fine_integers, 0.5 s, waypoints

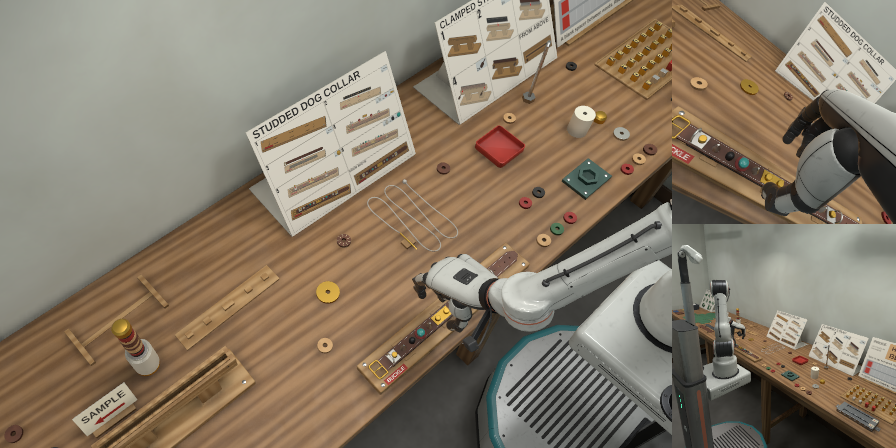R 417 379 104, 7 1 -100, 100 -3 7, 45, tips 22 21 175, 21 112 176, 9 62 105, -14 57 92, -30 55 83. Base. Camera 135 929 1361, 40 -36 -85, -67 -74 0
41695,37930,10411,22175,21605,955,4485,2177,2097,17487,2099,11242,17593,918,6181,10484,-1420,5721,9247,-2981,5459,8263,0,0,0

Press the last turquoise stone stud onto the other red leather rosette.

44241,38967,15607,22183,21586,867,4450,2104,2110,17572,2104,11227,17601,920,6185,10502,-1428,5769,9268,-2981,5559,8463,2,35,1
